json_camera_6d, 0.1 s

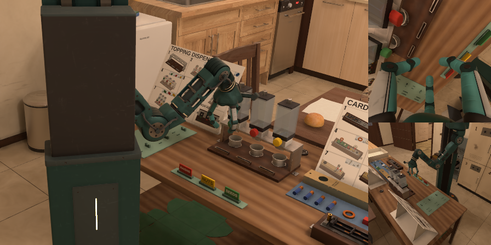R 147 9 1637, -1 87 50, -64 38 -67, 47, tips 0 -32 152, 28 16 152, -28 16 152. Base. Camera 883, 6 -90 -43
{"arm": {"position": [0.147, 0.009, 1.637], "rotation": [0.769, 0.322, -0.552, -0.639, 0.379, -0.669], "gripper": 0.047, "thumb": [0.000, -0.032, 0.152], "index": [0.028, 0.016, 0.152], "middle": [-0.028, 0.016, 0.152]}, "base": [0.000, 0.000, 0.000]}

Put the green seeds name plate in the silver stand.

{"arm": {"position": [0.148, 0.024, 1.622], "rotation": [0.867, 0.059, -0.495, -0.475, 0.400, -0.784], "gripper": 0.047, "thumb": [0.000, -0.032, 0.152], "index": [0.027, 0.016, 0.152], "middle": [-0.028, 0.016, 0.152]}, "base": [0.000, 0.000, 0.000]}
